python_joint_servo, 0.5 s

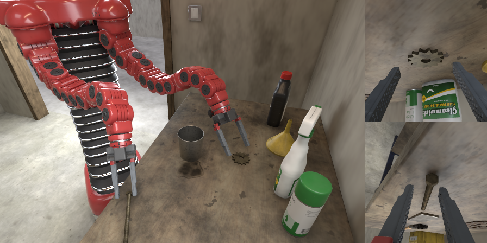R joints -15 26 -6 9 -27 -28 37, 828 14 929, 60 -16 -78, 27 96 0, 38. L joints 29 23 -4 14 6 -28 -12, 817 419 938, 66 9 -75, -14 99 0, 80. Torso joints 605. Camera 1273 3 1462, -75 33 -57, 42 91 -2
right.servo_j([-0.270, 0.452, -0.104, 0.160, -0.473, -0.490, 0.651])
right.gripper.move(0.038)
left.servo_j([0.506, 0.399, -0.074, 0.244, 0.111, -0.487, -0.216])
left.gripper.move(0.080)
torso.move(0.605)

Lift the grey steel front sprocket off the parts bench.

right.servo_j([-0.269, 0.467, -0.090, 0.120, -0.452, -0.451, 0.685])
left.servo_j([0.504, 0.406, -0.075, 0.199, 0.121, -0.423, -0.232])
